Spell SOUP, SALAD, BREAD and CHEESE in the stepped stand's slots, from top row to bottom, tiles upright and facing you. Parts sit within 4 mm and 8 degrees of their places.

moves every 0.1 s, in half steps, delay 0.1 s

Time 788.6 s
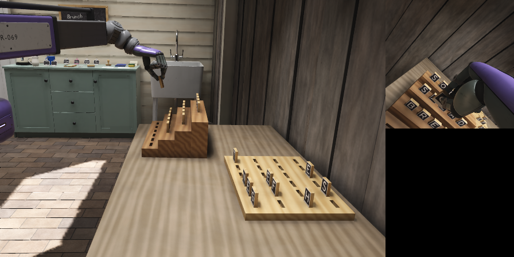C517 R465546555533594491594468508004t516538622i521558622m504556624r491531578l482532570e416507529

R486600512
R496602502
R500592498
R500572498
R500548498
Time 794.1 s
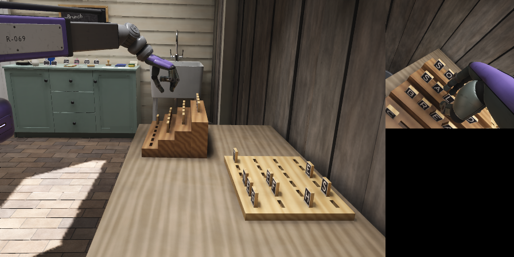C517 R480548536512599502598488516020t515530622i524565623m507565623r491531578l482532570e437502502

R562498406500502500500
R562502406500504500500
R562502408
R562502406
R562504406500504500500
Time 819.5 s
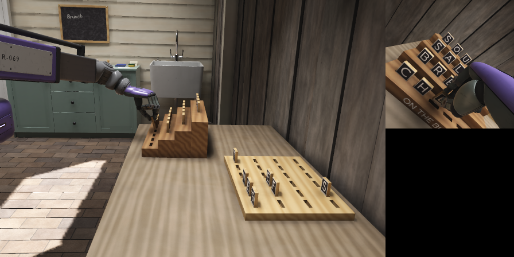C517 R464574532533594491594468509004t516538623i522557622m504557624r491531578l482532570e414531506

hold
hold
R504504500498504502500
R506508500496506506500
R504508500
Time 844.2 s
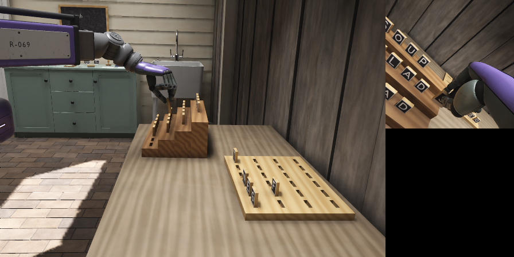C517 R476551498533594491594468508004t516540622i522559622m504558624r491531578l482532570e422511474

R430562550
R454580534
R474586518
R488574506
R498550500
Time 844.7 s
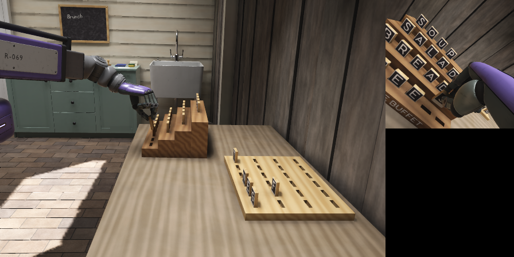C517 R464571507533594490594468508004t516540622i522559622m504558624r491531578l482532570e413528482

R500524498
hold
hold
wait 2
R502498498
R504500498
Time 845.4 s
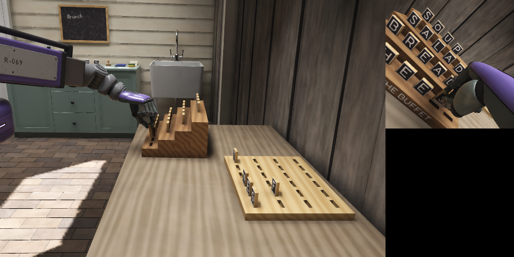C517 R464574507532594491594468508004t516540622i522559622m504558624r491531578l482532570e413530482

hold
hold
hold
R498504498498498494500
R498510498496498490500
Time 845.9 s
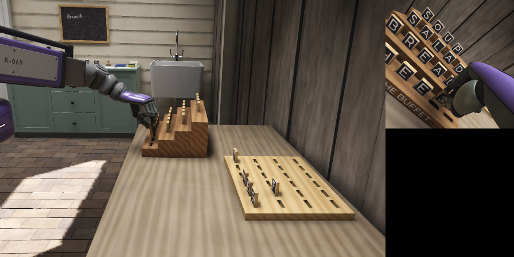C517 R464575507534593490594467509004t516540622i522559622m504558624r491531578l482532570e413531482

R498510498
R498504498
R498502500
R496500502
R494500502
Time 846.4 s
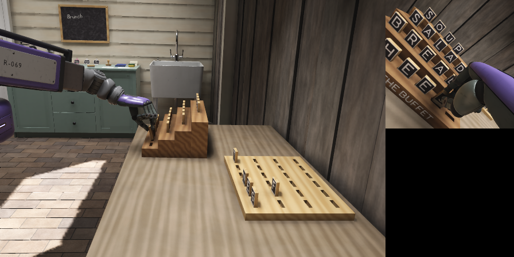C517 R464577507537592489593464510004t516540622i522559622m504558624r491531578l482532570e412534483

R496500502500500502500
R506502498504500514500
R516506492510502526500
R520510488516502530500t499500500i499495498
R518512488518502528500
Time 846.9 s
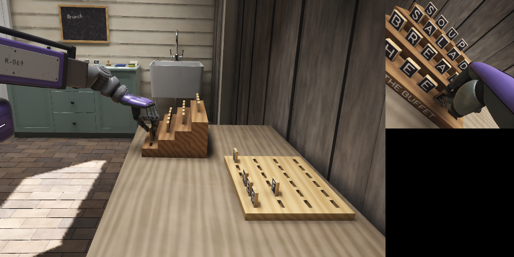C517 R465579507522598495597479507004t515540622i522559622m504559624r491531578l482532570e418530480

R512506490t498500500i499496499
R504500496504500504500t499503500
Rt500507499i500497500
R500498498t500510497
Rt499496499i500503501m500504500
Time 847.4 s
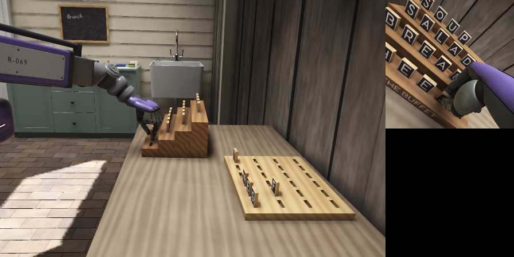C517 R467580506515599500599485506004t514538623i521558622m504557624r491531578l482532570e421529478

Rt500496498
Rt500495499i499503501m500504500
Rt499491500i499503501m500504500
Rt499494500i500503500
Rt499498500i501503500m500502499
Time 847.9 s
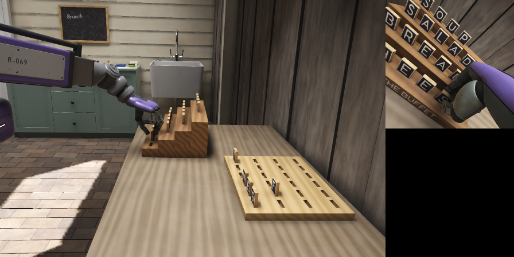C517 R467580506515599500599485506020t513529622i521563623m504564624r491531578l482532570e421529478

Rt500501500
hold
Rt500501500
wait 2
R500484498t502499500i503501500m502502500
R500464498
R504438492i502501500
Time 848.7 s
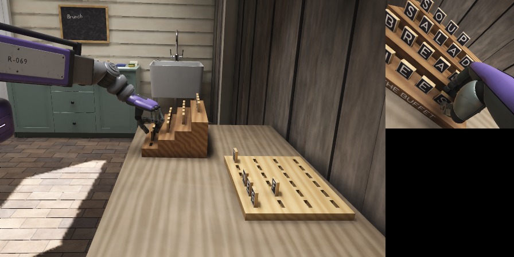C517 R467576506515599500599485506021t514529622i523565623m506565623r491531578l482532570e421526478

R510422484t501500500
R526420466
R542430446
R554452430
R562472422500500500500
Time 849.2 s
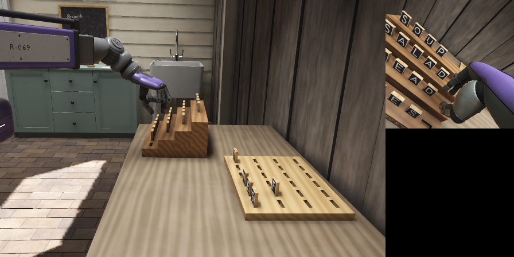C517 R475558495514599500599486506021t515529622i524565623m506566623r491531578l482532570e428511468

R564488418
R564498418500502502500
R564506416
R566512416
R564514416500500500500
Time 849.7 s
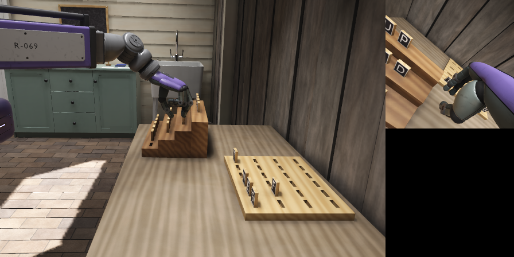C517 R493558473513599500599487505021t515529622i524565623m506566623r491531578l482532570e442511449

R564514418
R564514418500502500500
R564514416500502502500
R564514416
R564514418500502500500
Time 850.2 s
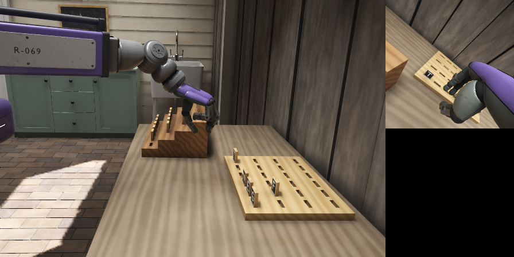C517 R510562451511599501599489505021t515529622i524565623m506566623r491531578l482532570e456514432

R564514418
R562514418
R562514416500500500500
R562518420
R556528426
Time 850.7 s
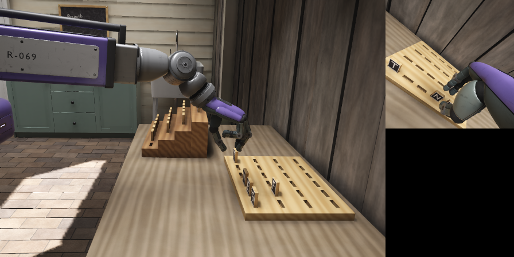C517 R528567429510599501599490504021t515529622i524565623m506566623r491531578l482532570e472517415

R548536436
R530538460
R512532482
R502518492
hold
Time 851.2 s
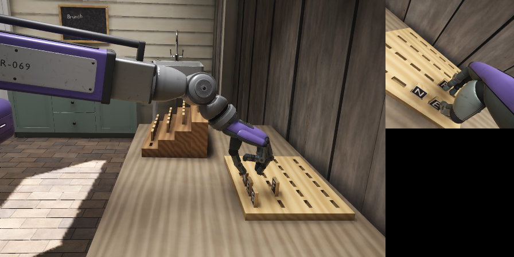C517 R535576420510599501599490504021t515529622i524565623m506566623r491531578l482532570e479525408

hold
hold
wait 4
R498514498
R498528498
R498528498
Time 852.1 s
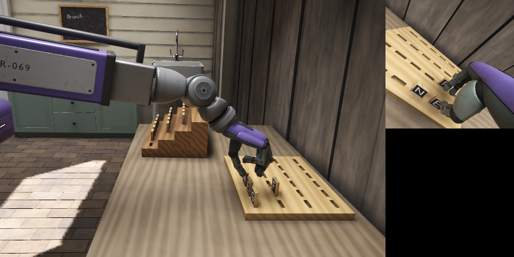C517 R535579420511599501599489504021t515529622i524565623m506566623r491531578l482532570e479527408

R498520498
R498510500500502500500
hold
hold
hold
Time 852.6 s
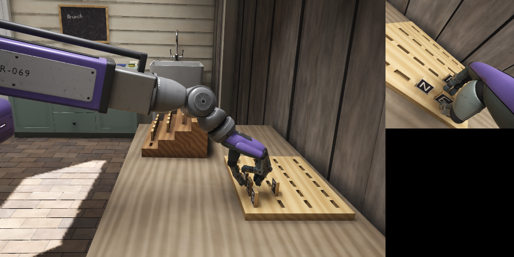C517 R535582420511599500599489503021t515529622i524565623m506566623r491531578l482532570e479530408

Rt500508500i498497499m498497500
R500498498
Rt501508500i498497499m498496500
Rt501505500i499497500m499496500
Ri500497500
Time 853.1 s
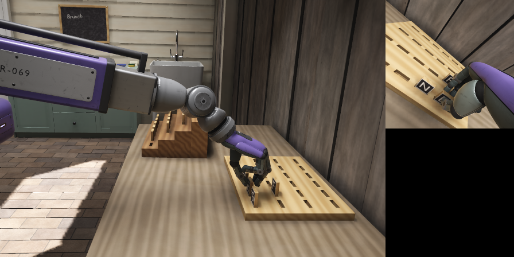C517 R535582420510599500599489504008t516538622i521561622m504561623r491531578l482532570e479530408

Ri500497499m500496500
Rt500502500i500497499
Rt500504499i499497499m501496500
Rt500506498i499497500
Rt500507497m501496500
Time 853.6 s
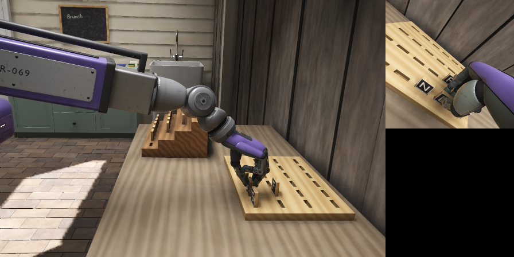C517 R535582420511599500599489504005t516539623i521559622m504558624r491531578l482532570e479530408

Ri500497499
Rt499507497i500496499m500494498
R498496498t499509497i501496499m500492497
R498482498
R498464500
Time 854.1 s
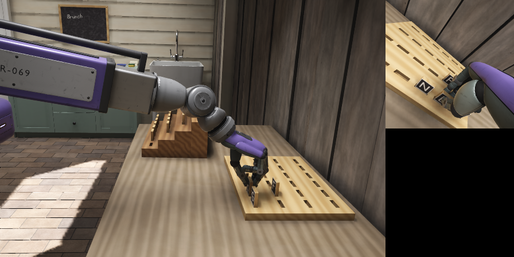C517 R535581420511599500599489504004t515539622i522558622m504557624r491531578l482532570e478529408

R496436508
R492416520t498503499i498497499m500499499
R482414542t498504499m499500499
R470424564500498498500t498505498
R460440580498498496500t499507497i500497499m500498498
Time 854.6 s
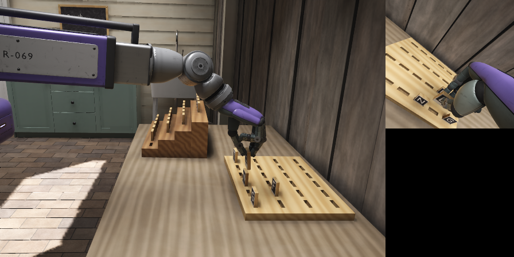C517 R531561429511599500599489504005t514538623i520558622m503558624r491531578l482532570e475513416

R454454588498500496500t500509496m501495497
R450468590498500494500t501510496i501497499m501493497
R444478590498498494500
R438482588498498492500
R432486584498498492500t499502500m500497500
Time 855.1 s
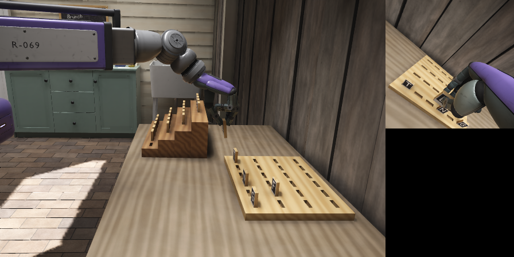C517 R517553454517598497598483505004t514539622i521559622m504557623r491531578l482532570e460508436

R428488582496498490500m501496500
R424488580496498490500t499504499
R420490574496498492500t500507498i499497499m501493497
R418490570496498492500t501510496m500494497
R414494566496498492500t501512496m500495498
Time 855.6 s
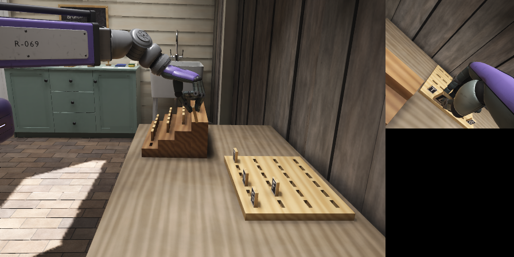C517 R497550475526596493596474507004t514538623i521557621m504556624r491531578l482532570e440508454

R410500564498498492500
R408510558498500494500
R408522552498500496500
R414542544498498498500
R426560536
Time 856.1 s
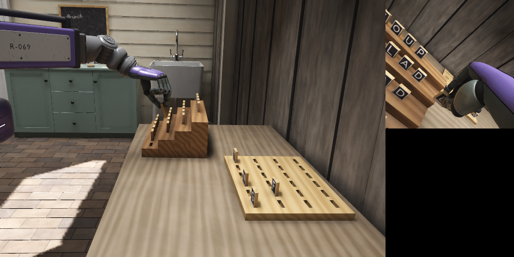C517 R472555491533594491594468509004t514539623i521559621m504557624r491531578l482532570e419514466

R448578522500500500500
R470584512
R488570504
R496546500
R500522498
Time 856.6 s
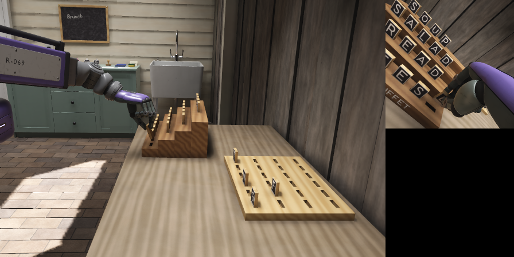C517 R464574494533594491594468509004t514539623i521559622m504557624r491531578l482532570e412529470

hold
hold
hold
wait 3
R502500496
hold
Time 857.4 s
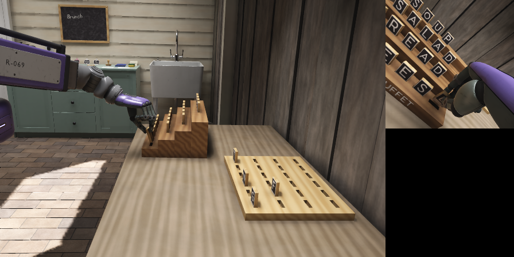C517 R465575494533594491594468509004t514539623i521559622m504557624r491531578l482532570e413530470

R500498498
hold
R500498500498498502500
R502504502492494508500
R504508504488492514500
R502508502492494512500
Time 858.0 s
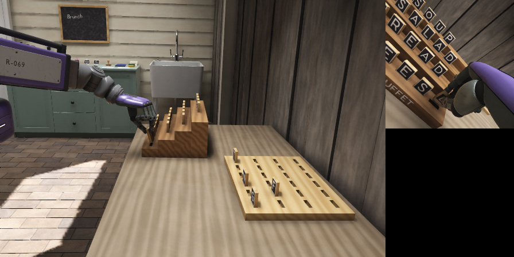C517 R465575495529595488595472513004t514539623i521559622m504557624r491531578l482532570e415529471

R500506500
R498502500
R496500502
R494500502
R496502502500500502500
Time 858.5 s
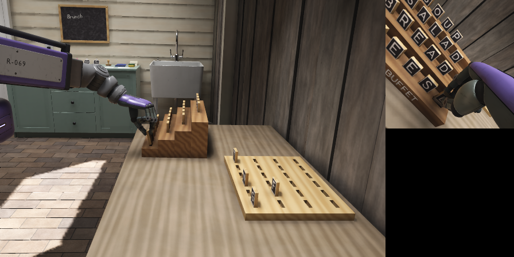C517 R464577495526596487596476515004t514539623i521559622m504557624r491531578l482532570e415529472

R506502498504500514500
R516506492512502526500
R518512488516502526500t499502499i501497500m500499499
R514510488516500518500t500503498m499500499
R508506490512500510500t500504498
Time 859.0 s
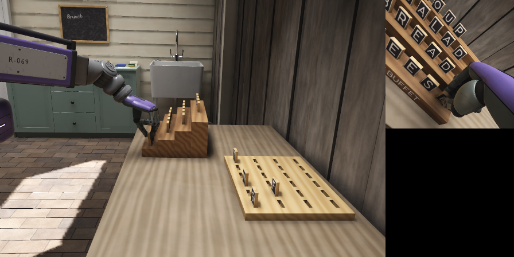C517 R466579495510599494599491513005t514538623i521559622m504557624r491531578l482532570e423526467

Rt500506497i500496499m499498498
Rt501508497i500494499m500496498
Rt501509497m501493497
Rt499497499i500504501m500504500
Rt499496498i499503501m500504500
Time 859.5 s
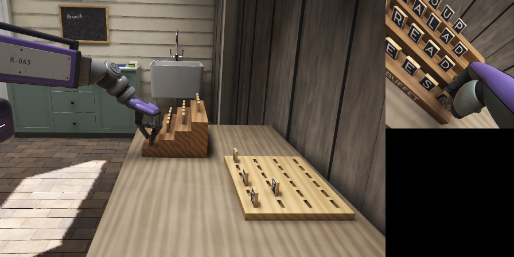C517 R467580494507600498599493512004t514538622i522558622m503556623r491531578l482532570e424526466

Rt499496498i499503501
Rt498491499i499503500m500504500
Rt499494501i500503500
Rt499497501i500503500
Rt500500501i500501500m501501500
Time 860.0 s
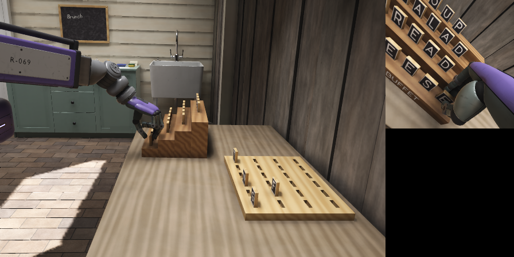C517 R467580494507600498599493512019t512529621i521564623m503563623r491531578l482532570e424526466

Rt500501501
hold
hold
R500486498t503497500i503504500m502505500
R500470500t503493500i503508500m502508500
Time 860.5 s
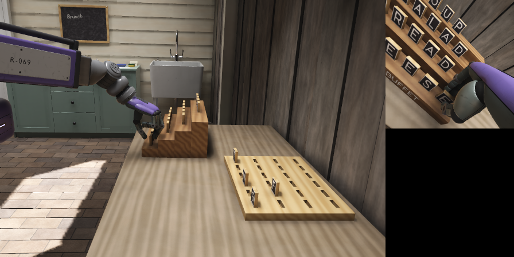C517 R467579494507600498599493512020t513530622i522565623m505565623r491531578l482532570e424525466

R498448500t502490500i502510500m502510500
R494428504
R486416512500504498500t500496500
R478410520500506498500
R472412526502506498500
